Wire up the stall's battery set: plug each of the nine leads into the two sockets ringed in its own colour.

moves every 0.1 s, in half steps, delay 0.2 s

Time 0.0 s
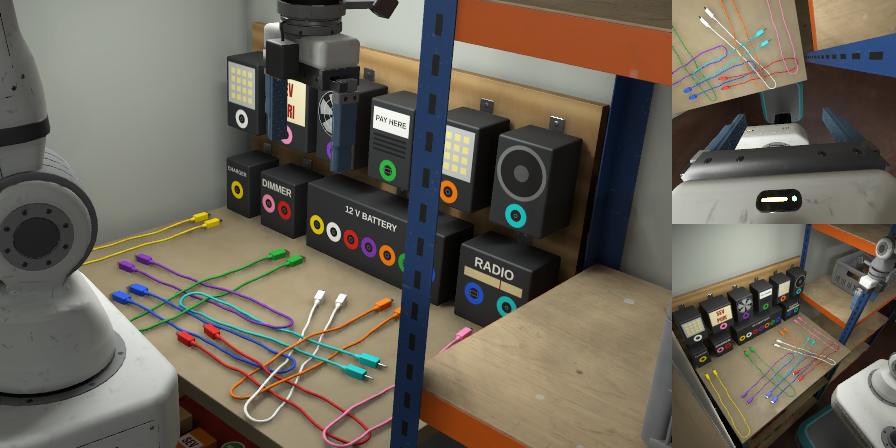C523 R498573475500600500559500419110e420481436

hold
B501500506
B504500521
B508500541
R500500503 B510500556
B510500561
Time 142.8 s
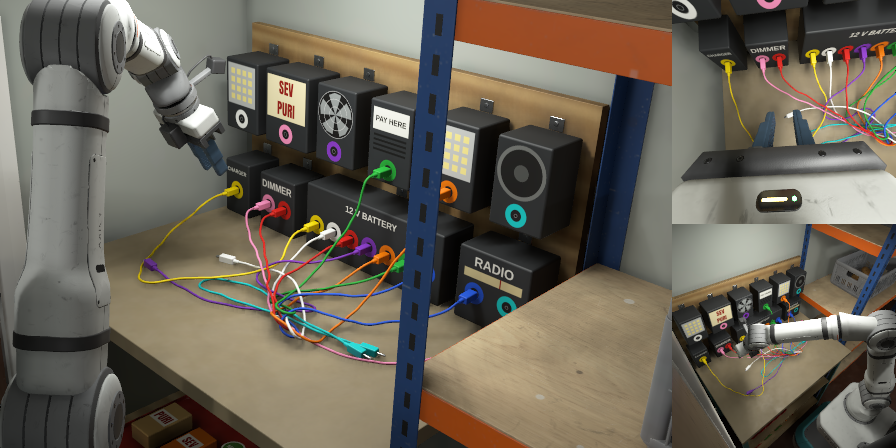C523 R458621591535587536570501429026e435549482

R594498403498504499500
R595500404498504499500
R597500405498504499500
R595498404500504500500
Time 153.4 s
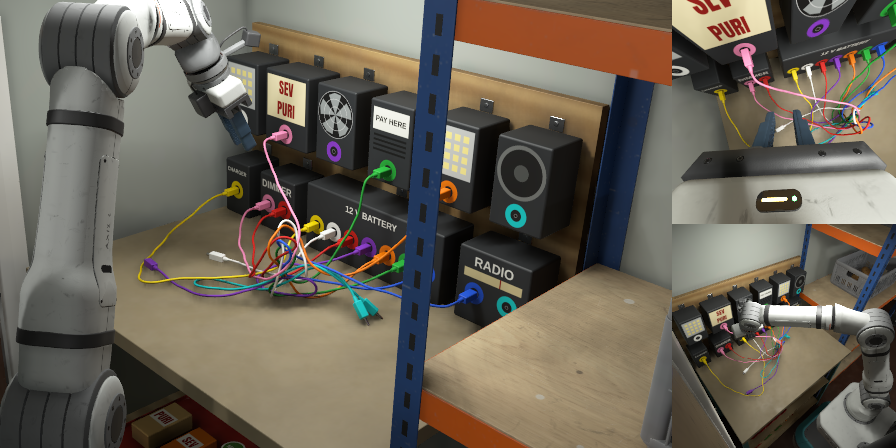C523 R470612592537590524552501415026e438551487

R558516403493572520500
R558514403496570522500
R557516405499570522500
R557516408502570521500
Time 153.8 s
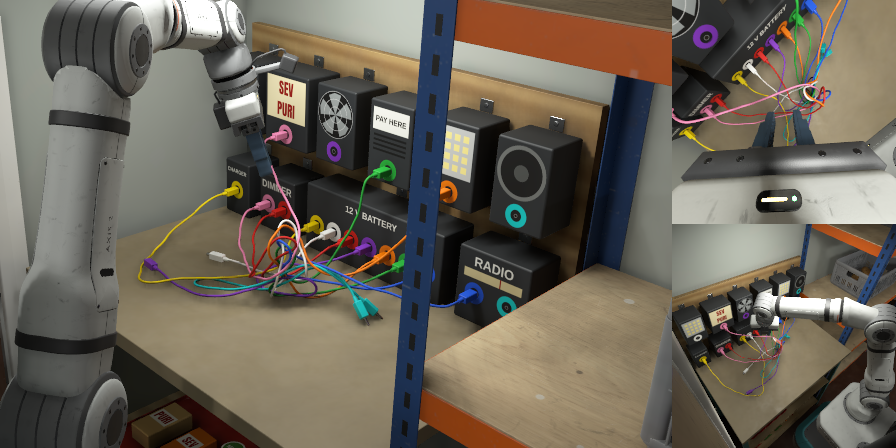C523 R481615572530596502505501400026e442548481

R556518412506570519500
R558520416508570519500
R563524423510570517500
R572540441511564516500
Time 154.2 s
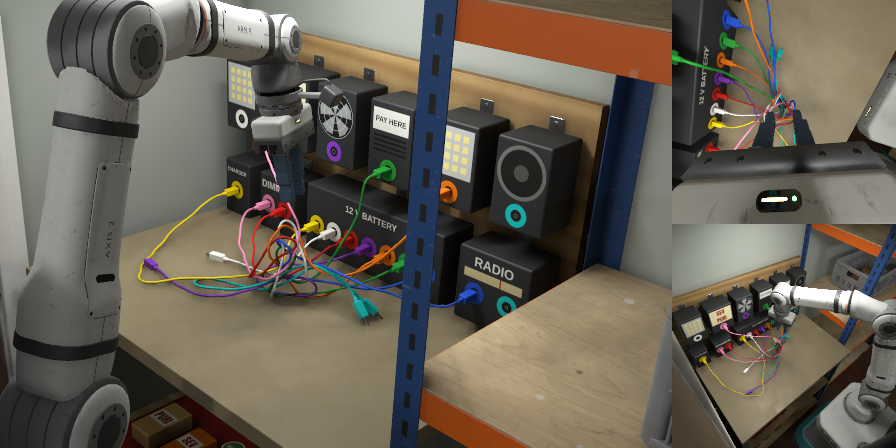C523 R493619553513599495456501410026e446547474

R579556462510554513500
R573572483507536508500
R562578497503520502500
R548570503
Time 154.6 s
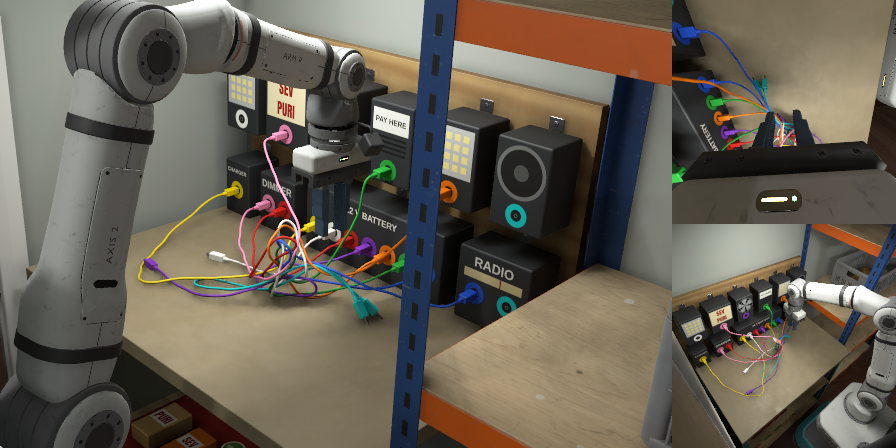C523 R508628542501600499423500437026e452546470

R535556504
R519532502
hold
hold
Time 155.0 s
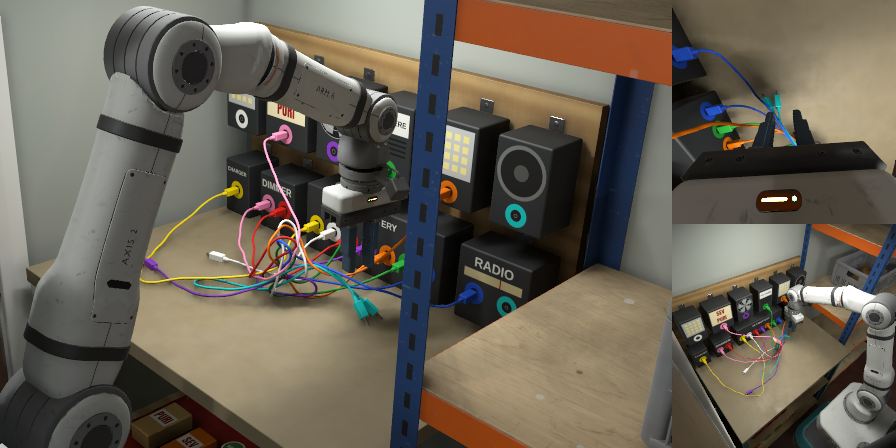C523 R517642543500600500419500441026e460550476

hold
R490512500516512492497
R483528500530526483495
R475536496539534475500
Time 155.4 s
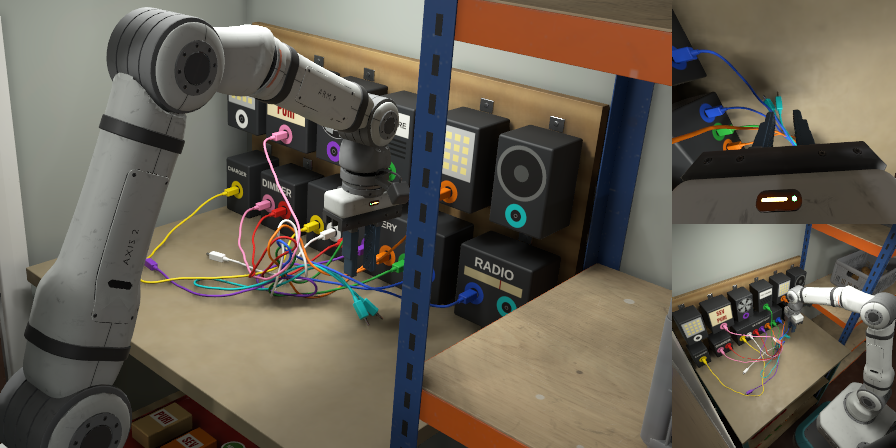C523 R517642543501600501419501441026e460550477

R480542500538532473500
R492542504524520481500
R507536510512508491500
R519530514502502497500
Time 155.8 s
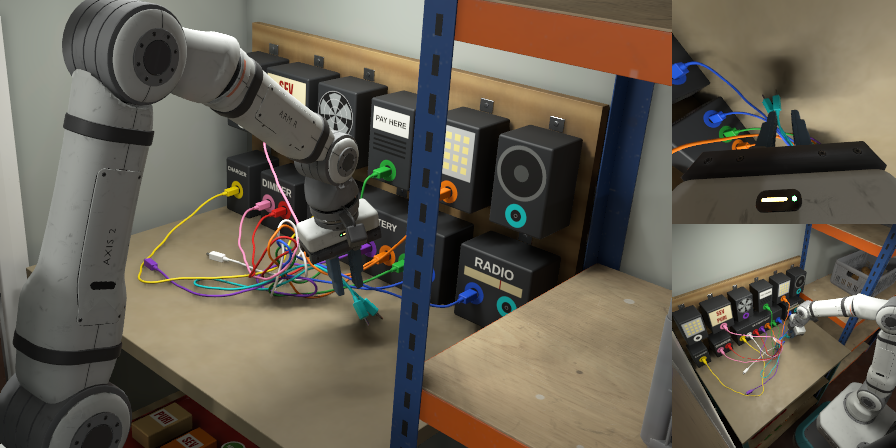C523 R513650542520595524411527463021e452546468

R520522513
R517520510
R513522510
R508524506
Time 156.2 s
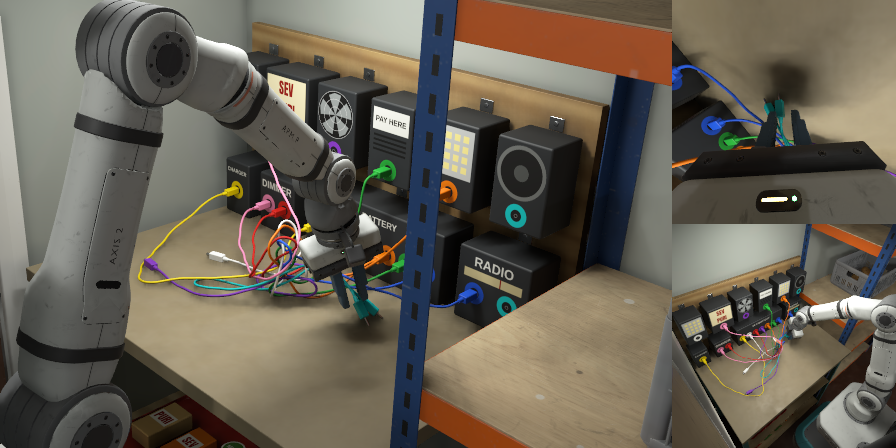C523 R516656545522594525411530466021e454547471

R505520504
R503514502
hold
hold
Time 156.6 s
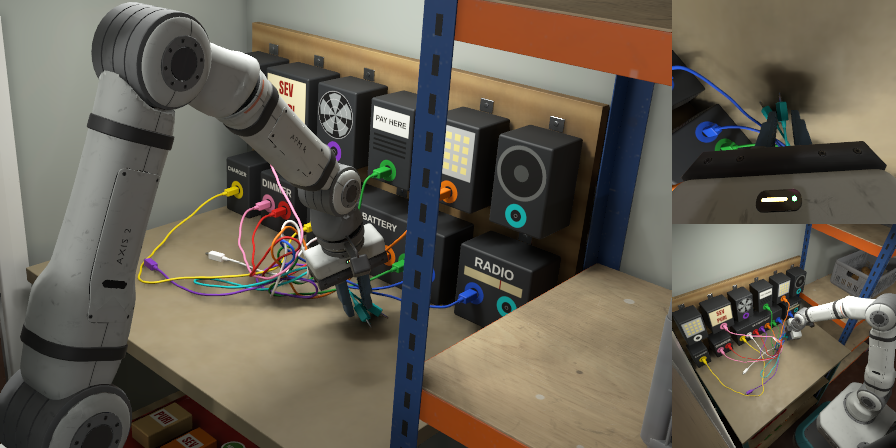C523 R518660546522594525411530466021e457549474

hold
R503498500504506491500
R504498501506514482500
R503498500507516478500
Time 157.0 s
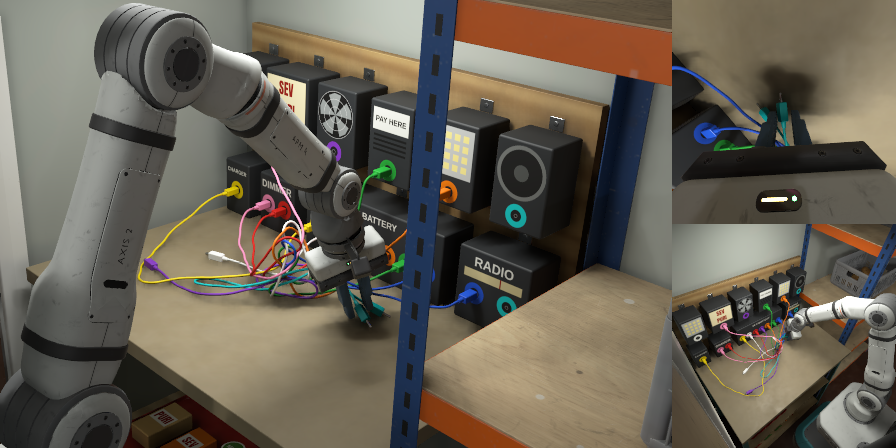C523 R518661546523594525411531466021e458549475

R503500500504514481500
R503500500504508488500
R502498501
hold
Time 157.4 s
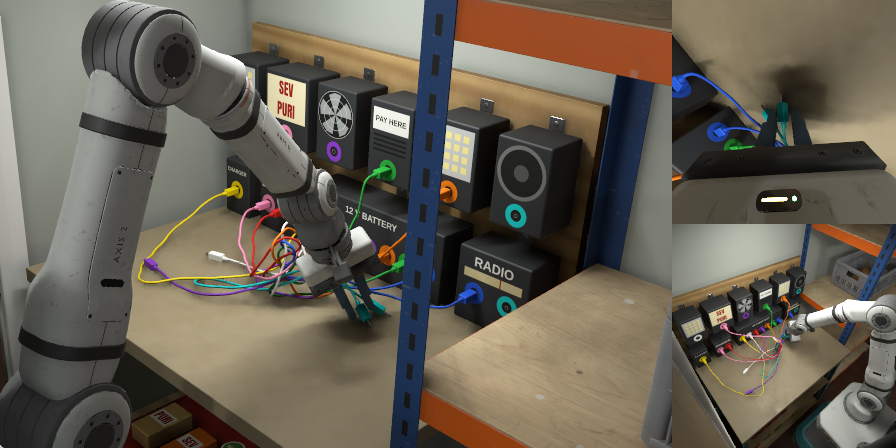C523 R519661546538589526413544476021e455548474

R500498500500500500480
R500500500
hold
hold
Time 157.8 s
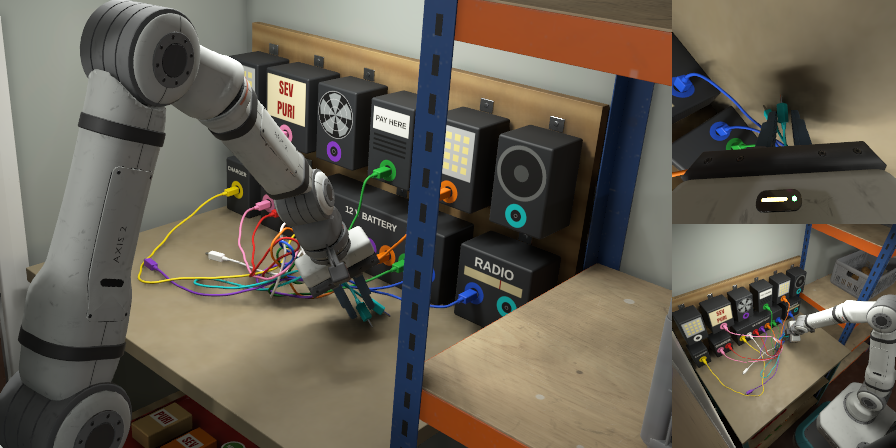C523 R519660547539588527414545477017e454548474

R500500497499500502500
R504492485492494507500
R506484472488486513500
R508476463484480518500
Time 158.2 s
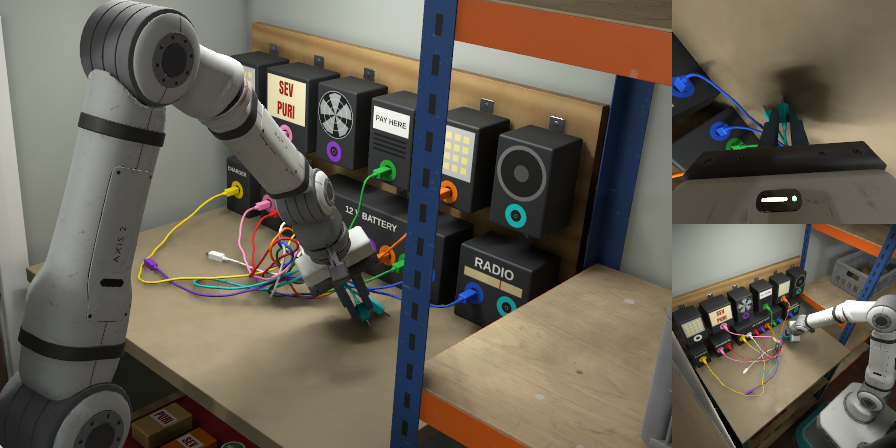C523 R519660546539589526414545477015e454548474

R506474459481478518500
R506476462481478516500
R505480466483480512500
R504488481490488507500
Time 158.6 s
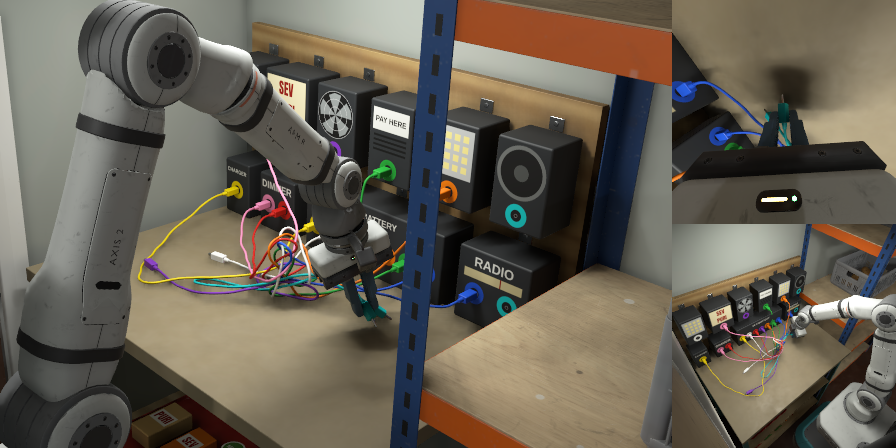C523 R520656539525595519414531460015e455547470

hold
hold
hold
R508472493
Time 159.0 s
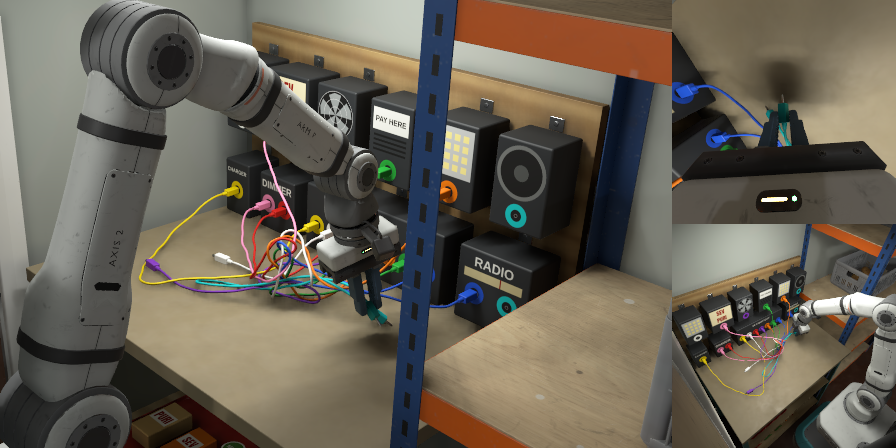C523 R521654535519597515416524452015e456547469

R514446485498496499500
R509440464494480498500
R503456447487462498500
R515476451481448496500
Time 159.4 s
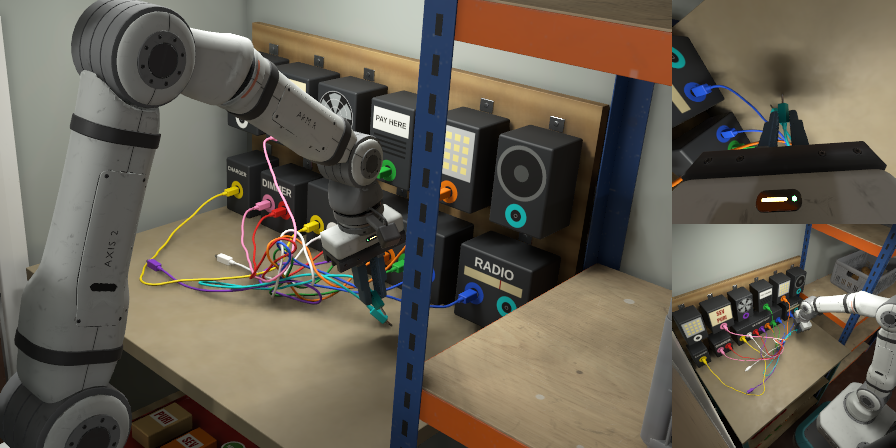C523 R523647533519597515417524450015e454546467

R533492467479438492500
R549502485477434488500
R553502490479434484500
R558498493483434482500
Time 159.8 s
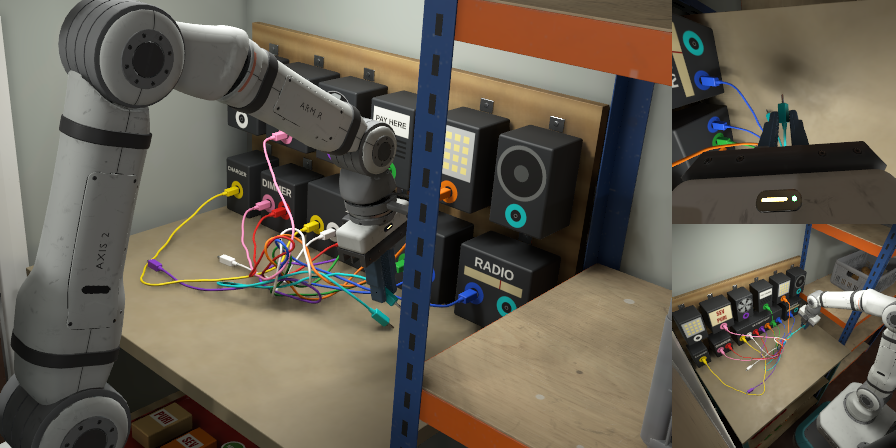C523 R527643525519598510443519420015e452545463

R561500496486434482500
R563500500488432479500
R562500501490432477500
R562498504492432477500
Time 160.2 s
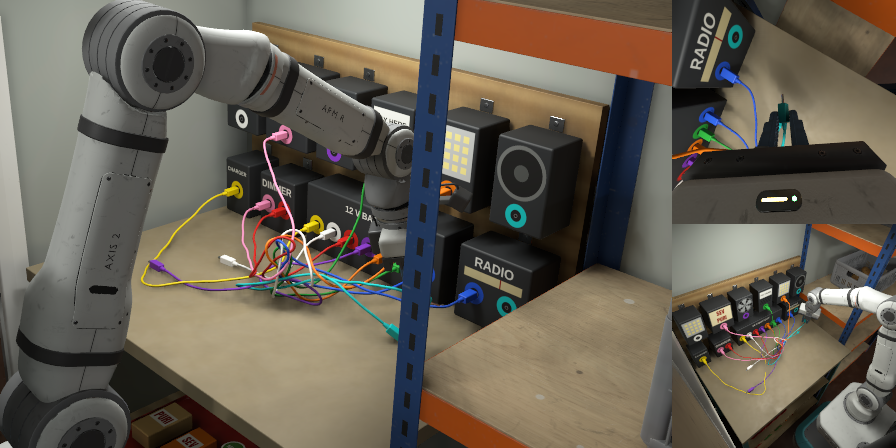C523 R539643523527596509488512401015e457546465

R562498504495434476500
R561502506501434476500
R561508509502434477500
R561524516503440480500
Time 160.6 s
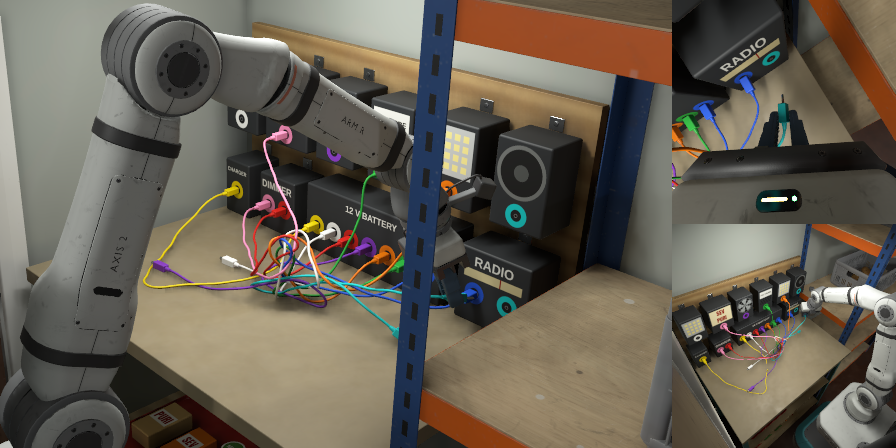C523 R552643524536591520536506407015e461548465

R557540521503452482500
R544548521503472490500
R527542518502488494500
R512526511
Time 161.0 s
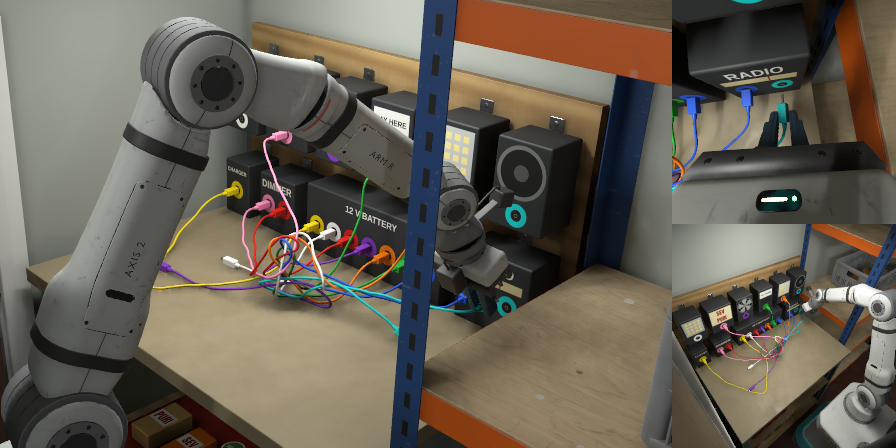C523 R564649528537586536569501427015e470551467

R502510504
hold
hold
hold
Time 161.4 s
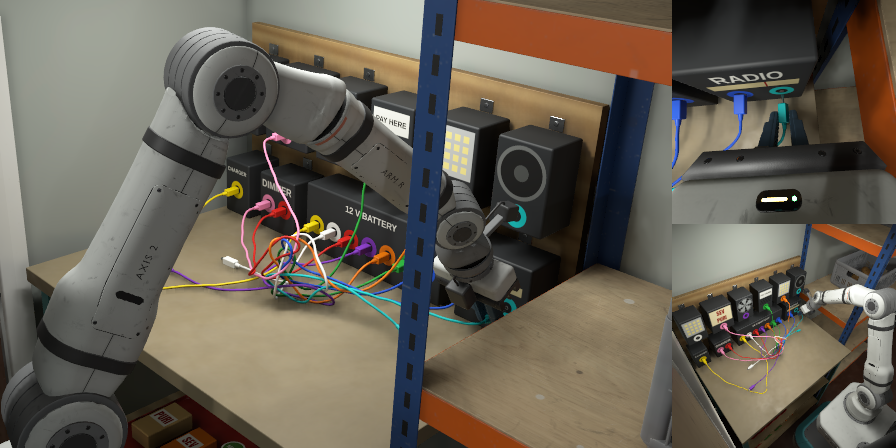C523 R566653530537585538570500429015e475554469

hold
R505498504
R510498510501498498500
R512498511
R512498511
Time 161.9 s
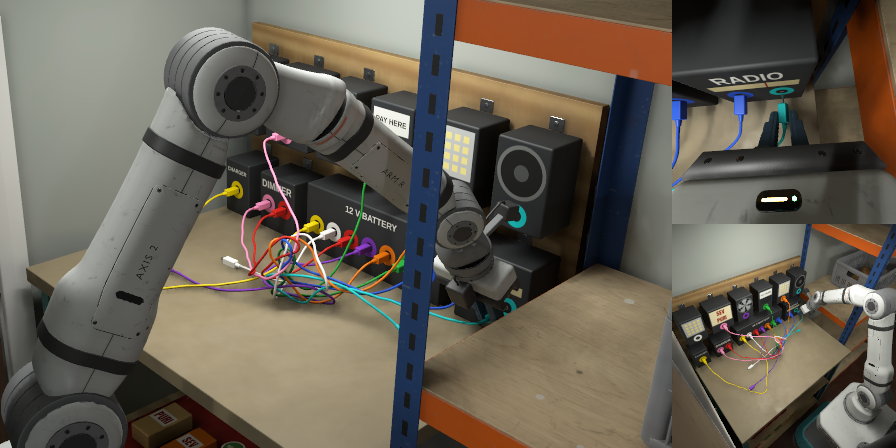C523 R566653530537585538570500429015e475554469

R516498515
R520498520
R523498522
R528498526
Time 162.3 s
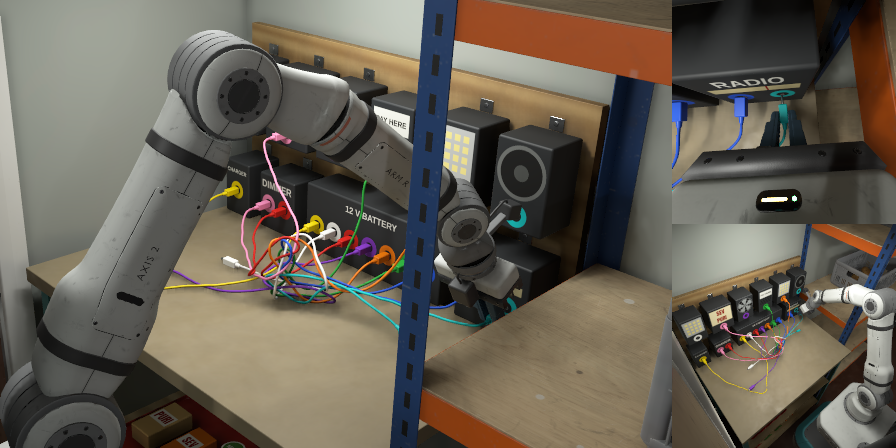C523 R567653531536586537571501430012e477555470

R531500531
R536500535
hold
hold
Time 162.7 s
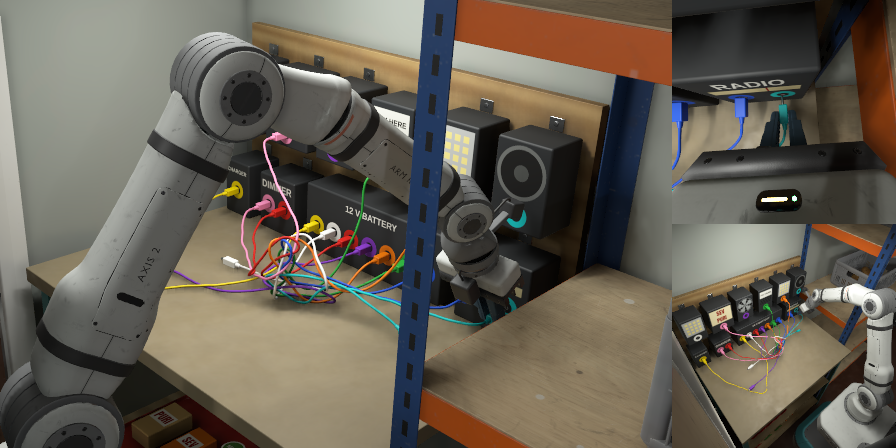C523 R567653531534587536571501430012e478555471

hold
hold
R524502525
R525502526
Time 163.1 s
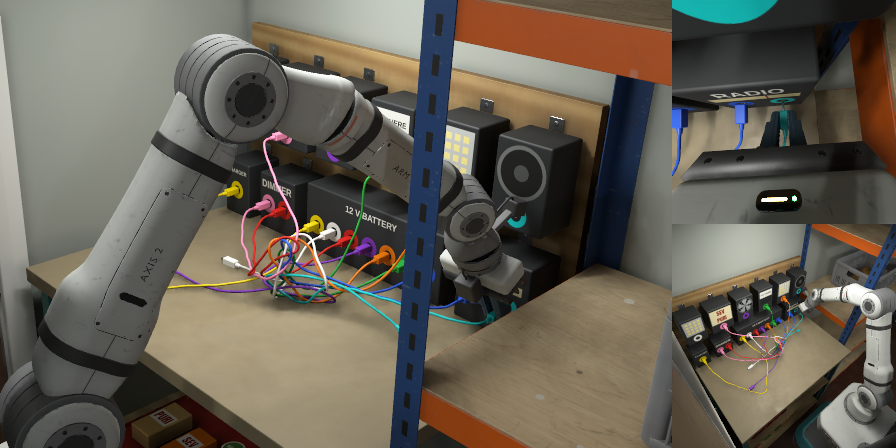C523 R568653532535586536571501430012e479556472

hold
hold
R515502516504500495500
R507500508502500497500
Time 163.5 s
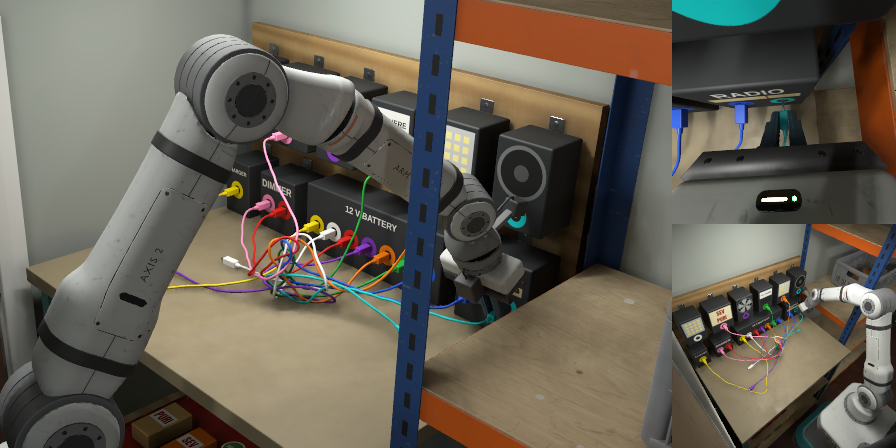C523 R568653532535586536571501430012e479556472

R500498500501500498500
R493494492499500502500
hold
hold
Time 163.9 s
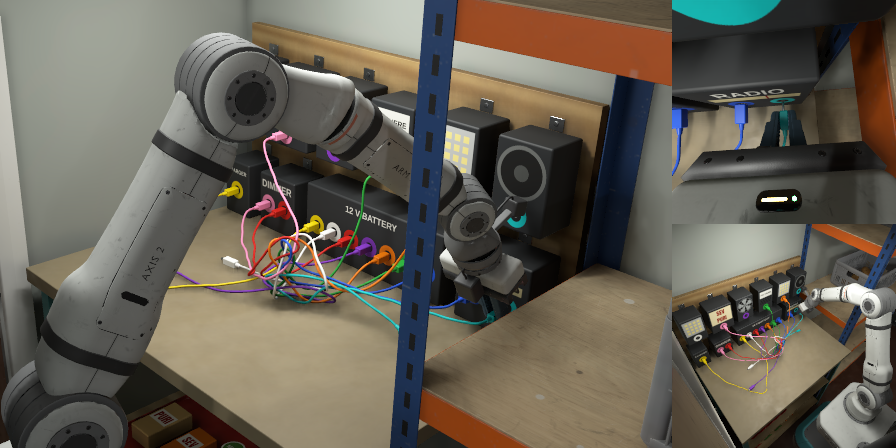C523 R568653532535586536571500430012e478555471

R498500499
hold
hold
R503500502
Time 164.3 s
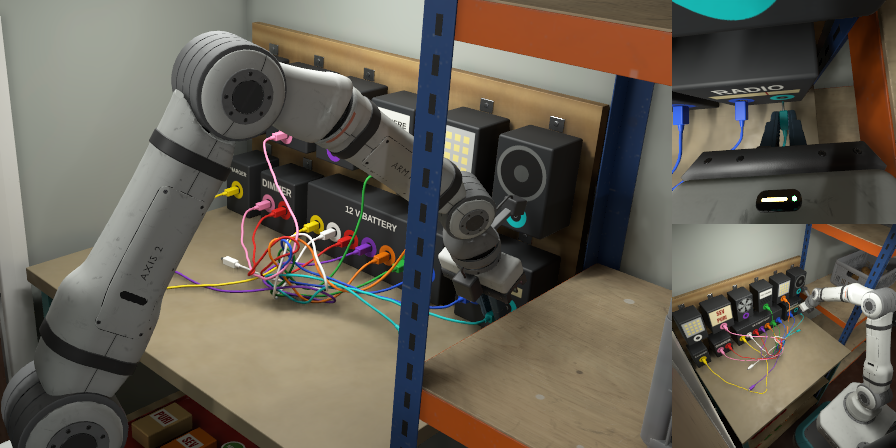C523 R568652531534587535571500430012e477555471

R505500506500502500500
R508500509
R510500510
R510500510
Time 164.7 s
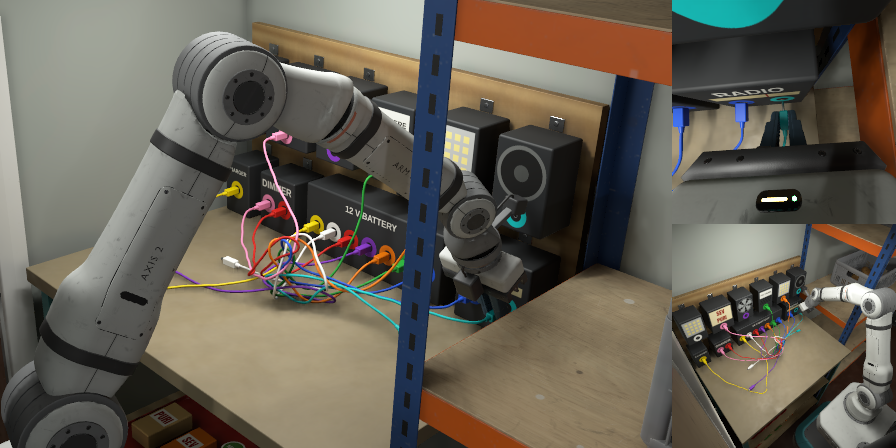C523 R568652532535587535570501429012e477555471

R512500511
R513500512
R515500514
R516500515
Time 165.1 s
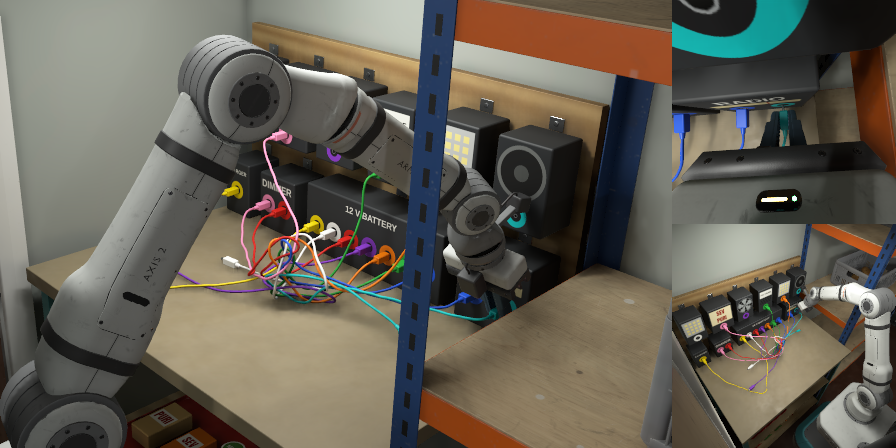C523 R570652534534587535570501429012e479556472

R520500517
hold
hold
hold
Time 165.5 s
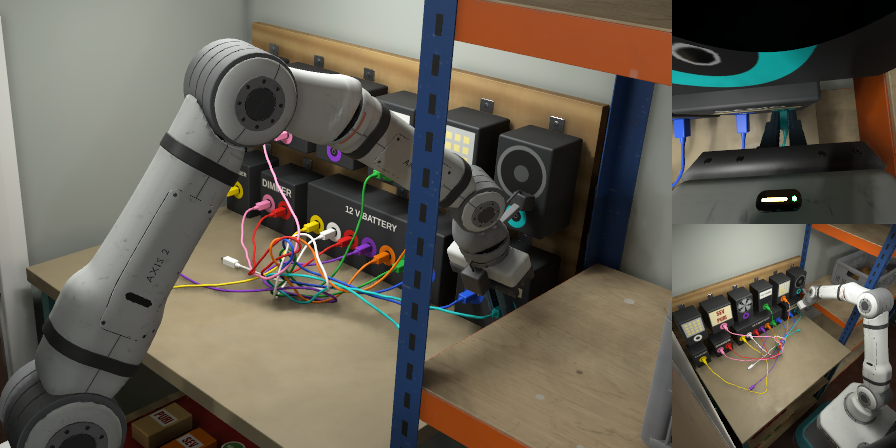C523 R571652535533588534571501429012e480557473

hold
R505500504
R500502497502500497514
R498502496
